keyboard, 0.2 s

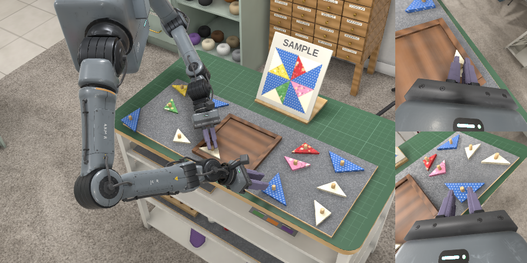R 103 1144 913, 80 57 21, 25 0 -97, 30. L -52 1168 1106, 17 62 -76, -98 0 -22, 12. Base. Camera 1217, -6 70 71, 100 9 0

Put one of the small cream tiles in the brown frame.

L> a1 f2 s1 x11
